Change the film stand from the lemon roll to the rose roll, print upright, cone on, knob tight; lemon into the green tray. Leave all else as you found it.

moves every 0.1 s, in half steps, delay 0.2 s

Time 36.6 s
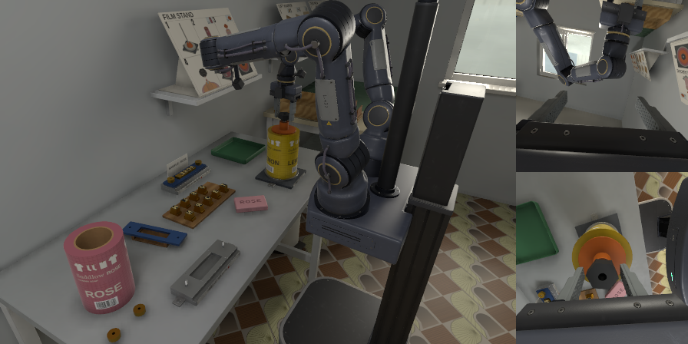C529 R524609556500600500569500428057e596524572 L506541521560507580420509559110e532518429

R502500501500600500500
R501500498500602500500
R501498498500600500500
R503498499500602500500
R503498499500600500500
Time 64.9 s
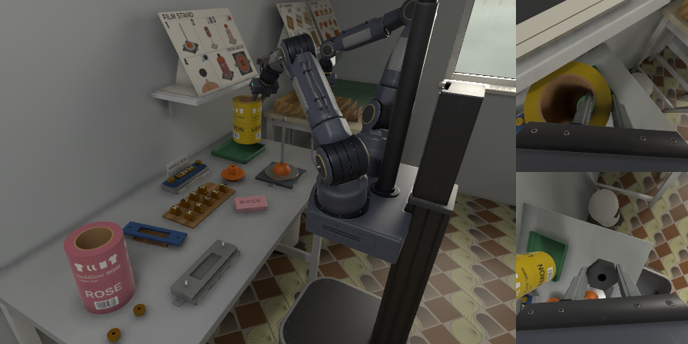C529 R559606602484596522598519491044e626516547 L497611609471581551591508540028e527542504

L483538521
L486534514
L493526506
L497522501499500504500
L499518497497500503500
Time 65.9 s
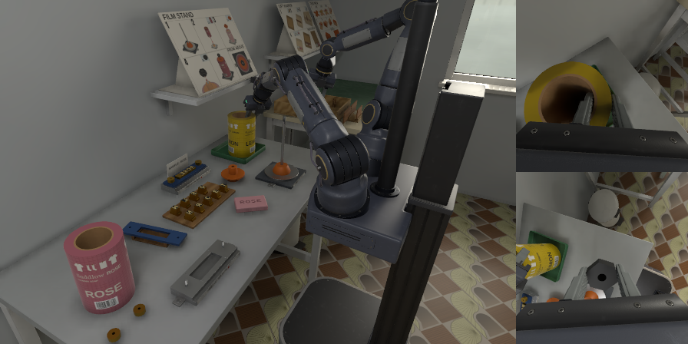C529 R559606602484596522598519491044e626516547 L491631617470582550591509540028e524557515

hold
hold
hold
L499498497499500502516
L499502497499500504500
hold
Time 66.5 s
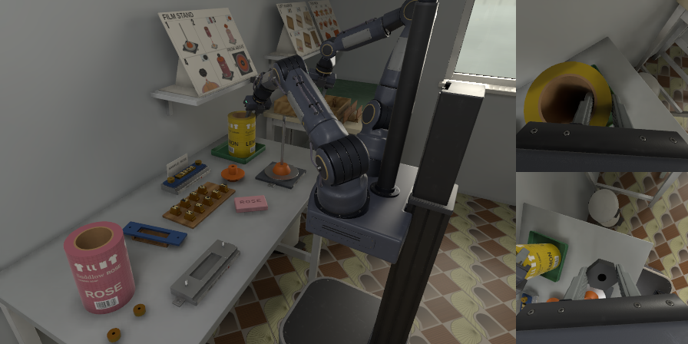C529 R558606602484596522598519491044e626516547 L491631617471582550591508540028e524557515

L500502496
hold
hold
hold
hold
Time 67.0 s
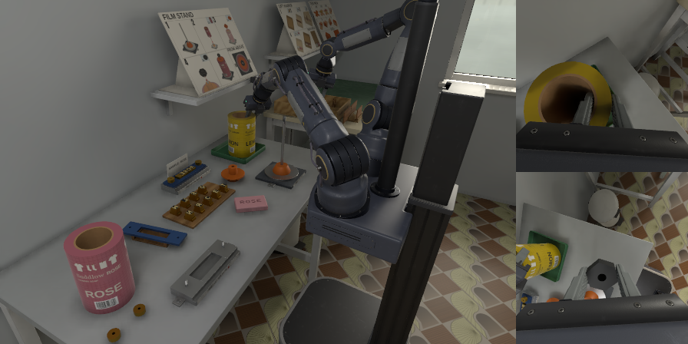C529 R559606602484596522598519491044e626516548 L491631617471582550591508540028e524558515

hold
hold
hold
hold
L509476482
L518454468
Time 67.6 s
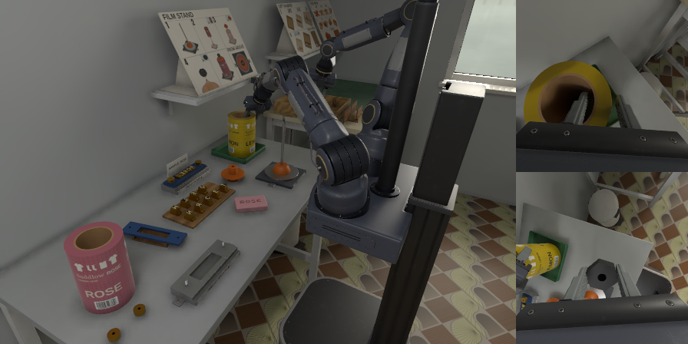C529 R559606602484596522598519491044e626516547 L491631617470582549591510540044e524558515

L520440463
L518444458
L506460451500496500500
L490476441500490500496
L475484420499486497500
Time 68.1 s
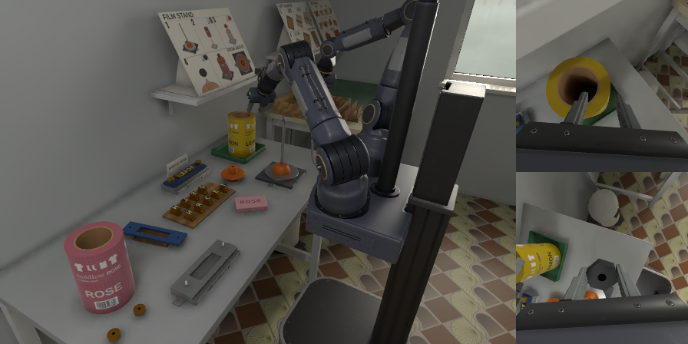C529 R559606602484596522598519491044e626516547 L495620609469582549591510540044e527546508

L467490406500482496500
L460494397500480496500
L459494393500480496500
L459494393500480496500
L460494395500480496500
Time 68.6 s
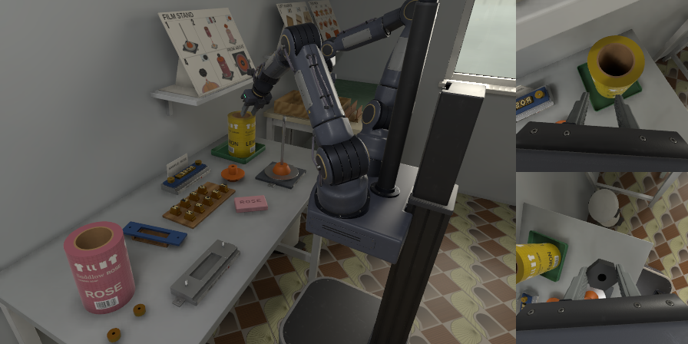C529 R559606602484596522598519491044e626516548 L487616585464582544584507554040e528532494

L459494393498480495500
L459494393498480495500
L459494393499478497500
L460494395499480497500
L460492395500480496500
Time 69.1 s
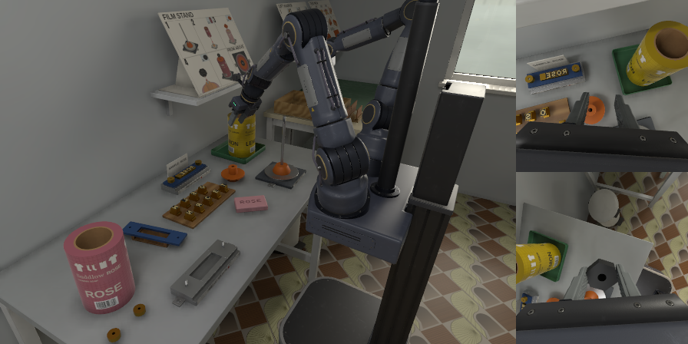C529 R559606602484596522598519491044e626516548 L477615558461584537574504567040e527523476

L459494393500480496500
L462494396500480496500
L461494393498478495500
L460494395498480495500
L460494395499480497500
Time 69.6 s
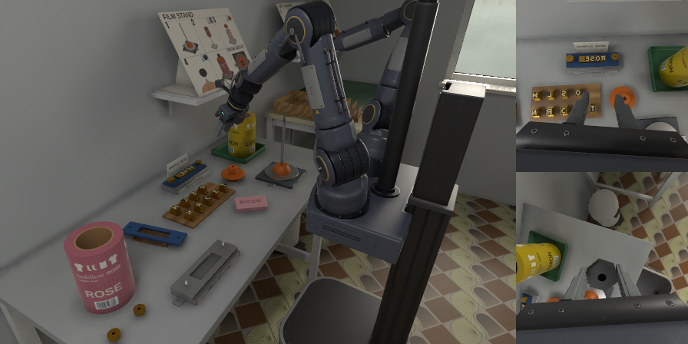C529 R558606602484596522598519491044e626516548 L466613526457586529558502582040e528518459

L461494393499480497500
L462494396500480496500
L460494395500480496500
L461494393500480496500
L463494394499480497500
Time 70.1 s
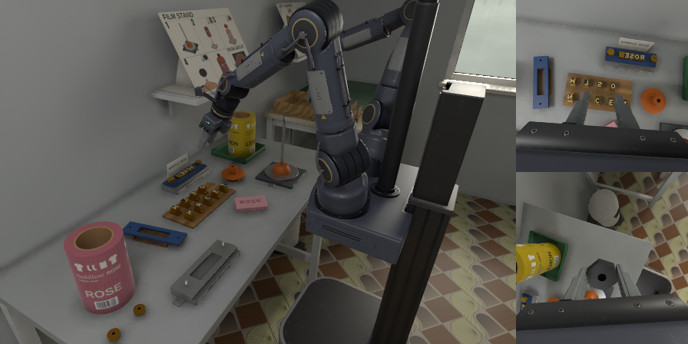C529 R558606602484596522598519491044e626516548 L455612498456588520541500591040e528517443

L462494396499480497500
L462492396500480496500
L461492393500478496500
L461494393500478496500
L462494396499480497500
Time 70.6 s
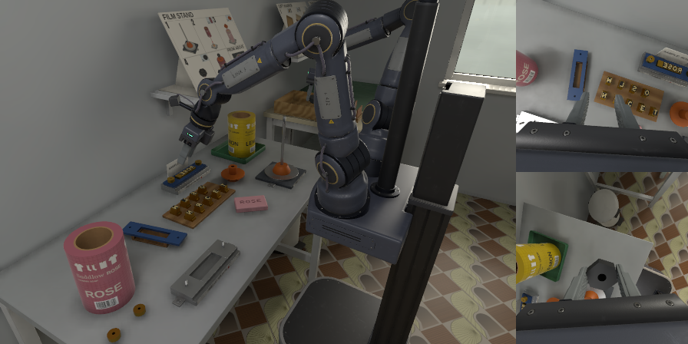C529 R558606602484596522598519491044e626516548 L444611469457589511523499597040e530518433

L463494394499480497500
L463492394499480497500
L464494399500480496500
L461494393500480496500
L463494394499480497500
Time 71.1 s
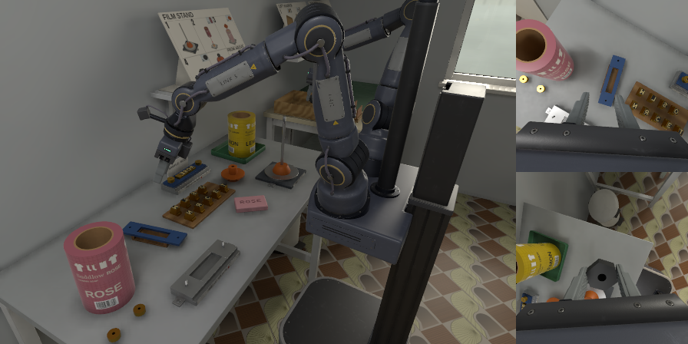C529 R558606602484596522598519491044e626516548 L434609440459591503504499600040e528519431

L464492397499480497500
L462492396499480497500
L464494399499480497500
L467496402500480496500
L470498410499482497500
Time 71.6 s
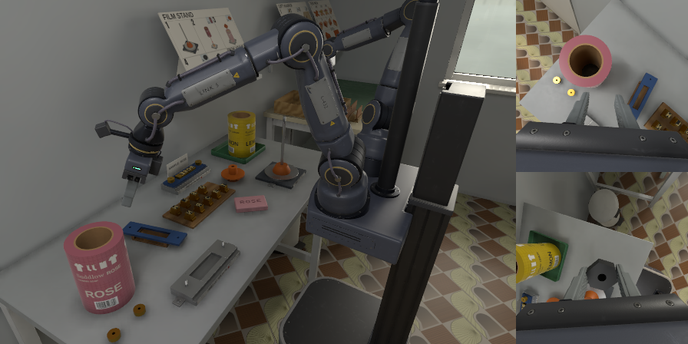C529 R558606602484596523598519491044e626516548 L424608411462592495485499599040e517523432

L471512429500486500500
L472526444500490500500
L477532466498494499500
L485532484
L496518494
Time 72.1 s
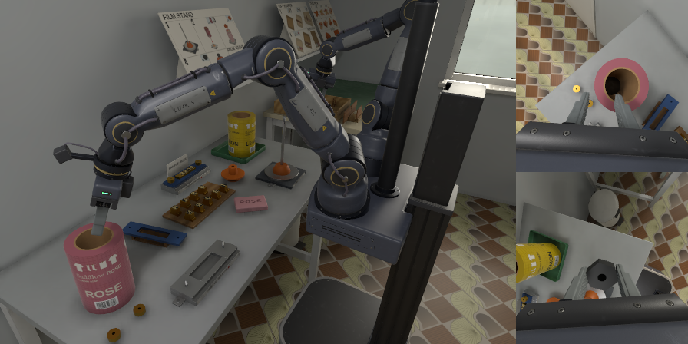C529 R558606602484596523598519491044e626516548 L415612391466593490472500596040e504532429

L501504498
hold
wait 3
L504498501
hold
hold
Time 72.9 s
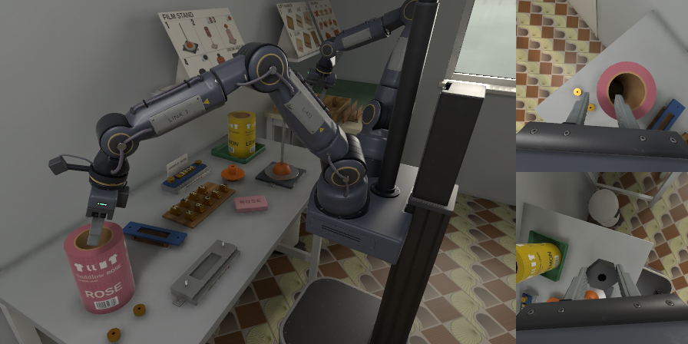C529 R558606602484596523598519491044e626516548 L413616390466593489471500596040e500535429

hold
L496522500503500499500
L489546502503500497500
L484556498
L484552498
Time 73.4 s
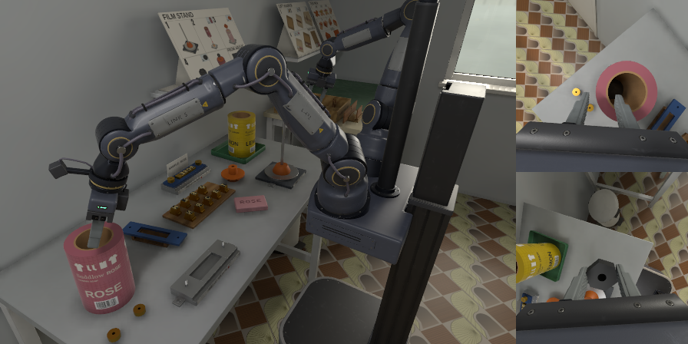C529 R558606602484596523598519491044e626516548 L413619390467594490471500596040e499536428

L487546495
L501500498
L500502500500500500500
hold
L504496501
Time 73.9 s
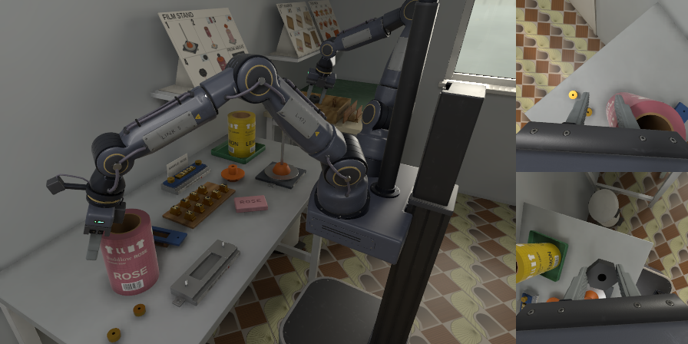C529 R558606602484596523598519491044e626516548 L410626390467594491471499596040e495541428

hold
L504494501
L510476502
L516456504
L520448503
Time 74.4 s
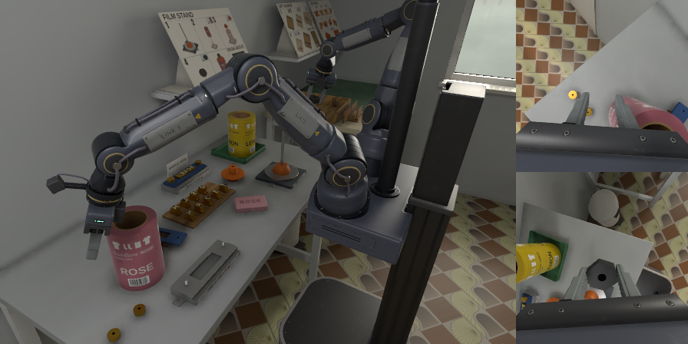C529 R558606602484596523598519491044e626516548 L411625390467594491471499596040e495541428

L523448507
L525458514
L526474521500502500500
L531494531501504498500
L534508541499506497500
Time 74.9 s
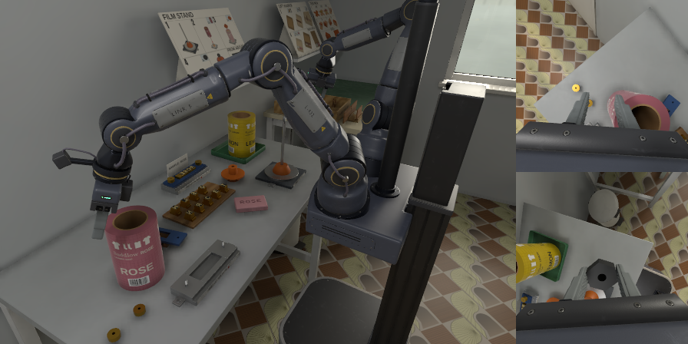C529 R558606602484596523598519491044e626516548 L416613393467594491472499596040e502533429

L538518551499508497500
L540520552501508498500
L534514541500506500500
L524510528500504500500
L513506516
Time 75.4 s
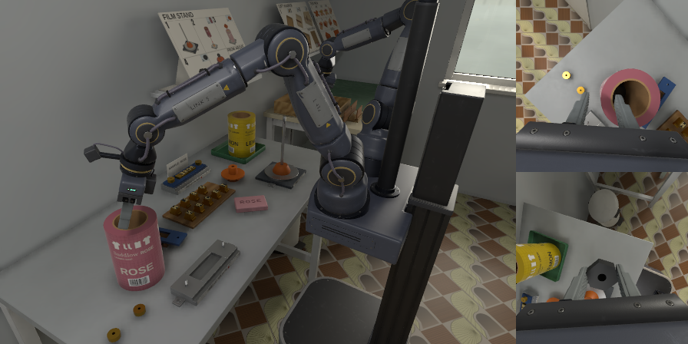C529 R558606602484596523598519491044e626516548 L425616405468594493478500597040e510527431

L507500505
hold
L503498499
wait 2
L494520498
L486540497
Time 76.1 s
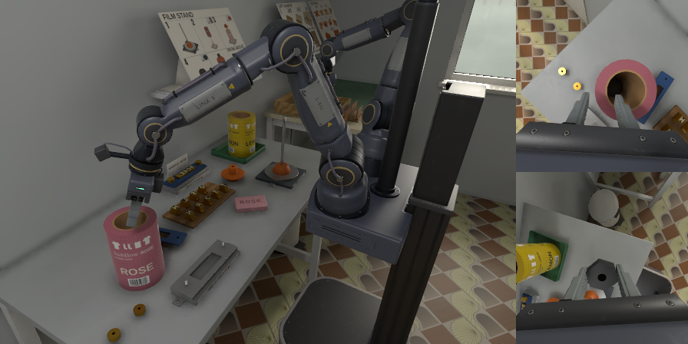C529 R558606602484596523598519491044e626516548 L427617408468594493479500598040e513526432

L484548496
L484548496
L487544495
L491532496
L496518499
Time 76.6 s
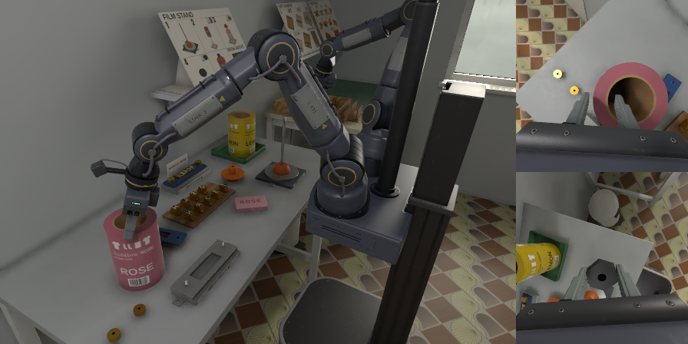C529 R558606602484596523598519491044e626516548 L424628407468595493479500598040e505530432

hold
hold
L502498501500502500460
hold
L502498501500500500500
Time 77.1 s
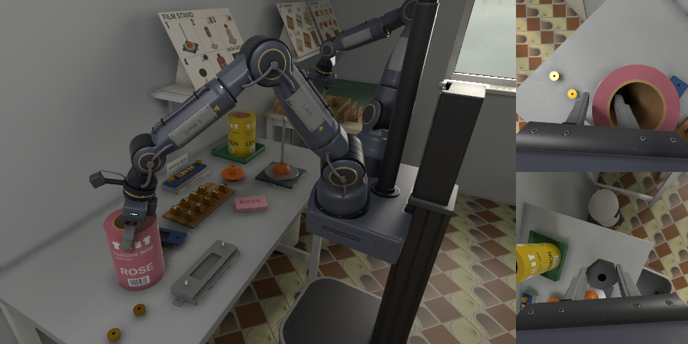C529 R558606602484596523598519491044e626516548 L422632406468595493479500598040e502533432

hold
hold
hold
hold
hold
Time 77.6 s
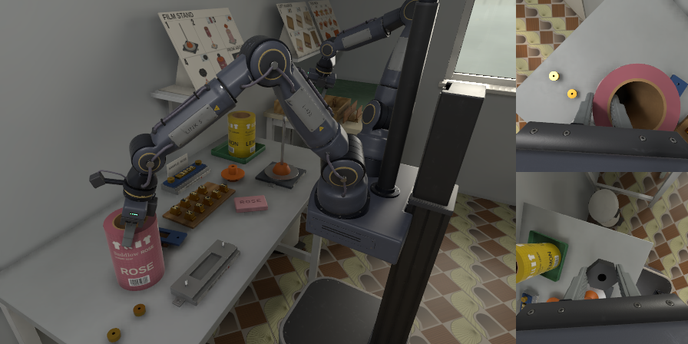C529 R558606602484596523598519491044e626516548 L422632406468595494480500598026e502533432

L501474498
L501448498
L502412505
L513394516506504502500
L529384526505510504500
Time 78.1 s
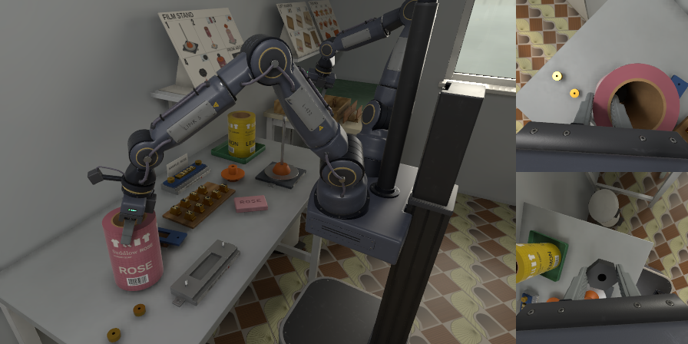C529 R558605602484596523598518491044e626517548 L422629406469595491479502598026e504532433

L544396542503516503500
L558420562503524503500
L567444572505528504500
L573454579506530502500
L575456580506530500500
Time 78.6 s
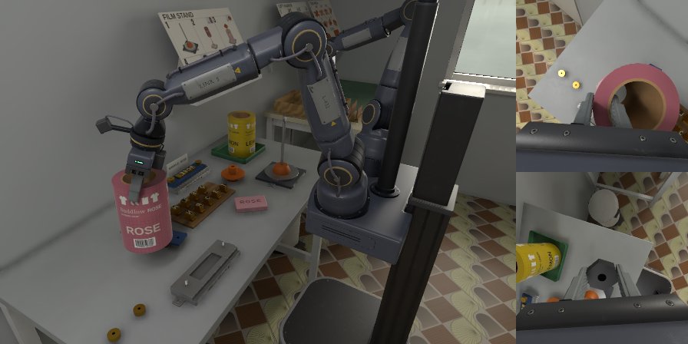C529 R558605602484596523598519491044e626516547 L430604415468595495492502600026e522521430

L574458581506530500500
L573456583504532501500
L573456585504532500500
L571456589504532500500
L569458590504532500500
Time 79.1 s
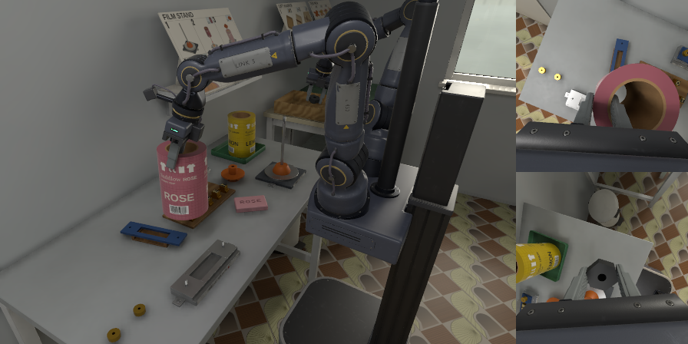C529 R558605602484596523598519491044e626516548 L449594436468595505521502598026e542518420

L564460586506530500500
L564458591504532500500
L562456592504532500500
L559458593504532500500
L557456592504532500500
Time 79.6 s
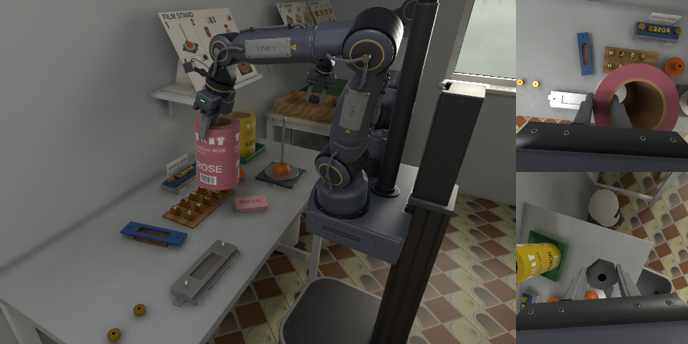C529 R558606602484596523598519491044e626517548 L466585460471595514549502587026e550520413

L556456596505532498500
L554458595505532498500
L550458594504530500500
L548458593503530499500
L545458596503532499500
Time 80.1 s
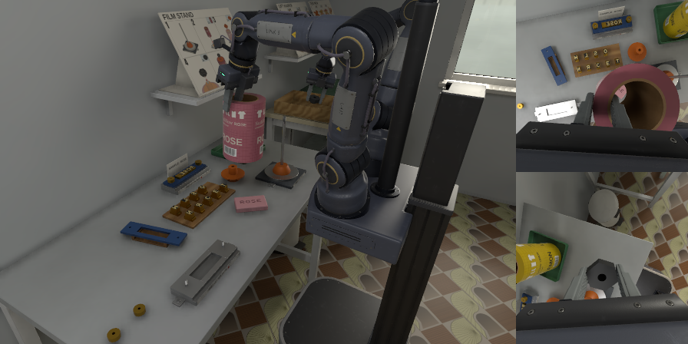C529 R558606602484596523598519491044e626516548 L481575486478595522573501568026e546520414

L543460595505530498500
L543462595505528498500
L547462597503528497500
L546468594503524497500
L549470596503520497500
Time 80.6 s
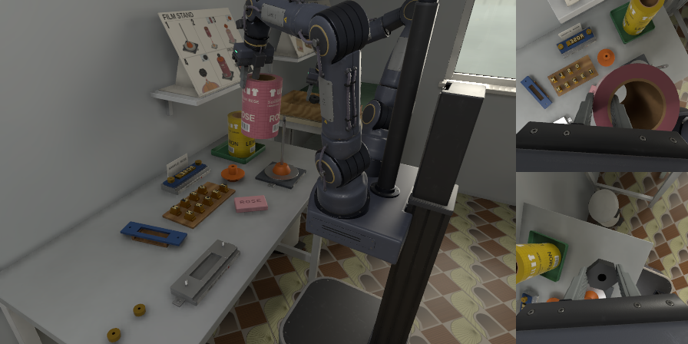C529 R558606602484596523598519491044e626516548 L492566513485595528590501545026e536518427

L551474592503516499500e483498573
L555478591503514499500e490500577
L553484586503508497500
L548486576503504497500
L539490555
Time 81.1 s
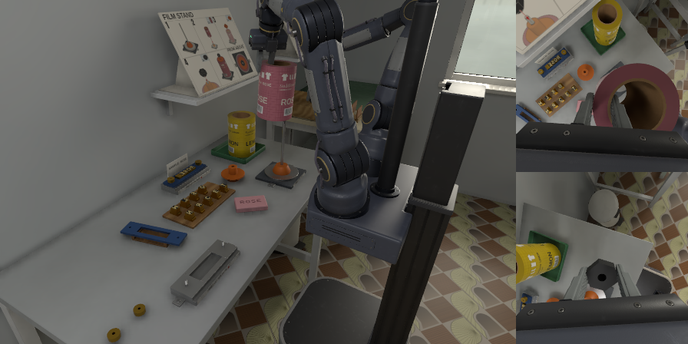C529 R558606602484596523598519491044e626517547 L503561537489595530596502528026e530517447

L527492536
L514492514
L504490500
hold
L501492496502500494500
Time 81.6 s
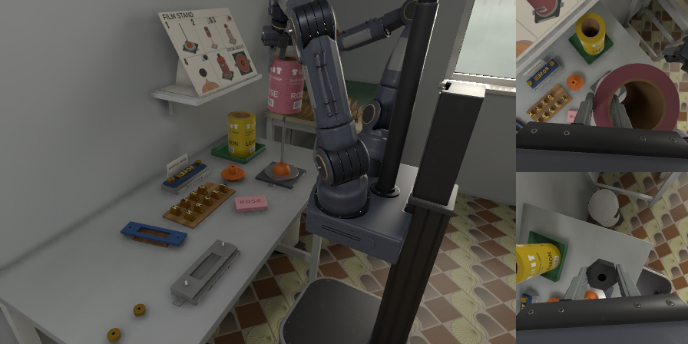C529 R559606602484596522598519491044e626517547 L513560554490595531597502526026e529518459

L501492496
hold
hold
L504492495502500494500
L502506494
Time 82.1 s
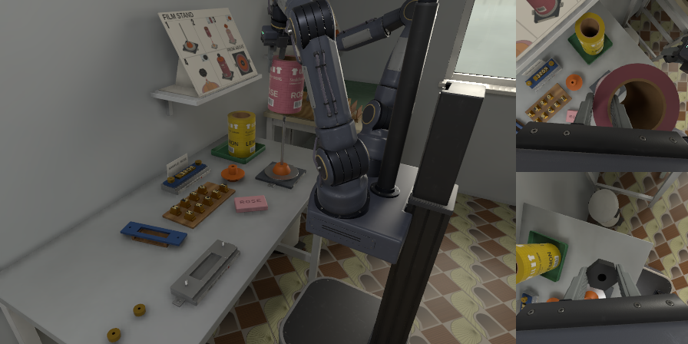C529 R558606602484596522598519491044e626517547 L513560554491595531597501526026e529518460

L500528494501500492500
L498552493499500491500
L500570494498500493500
L502580494
L504586495
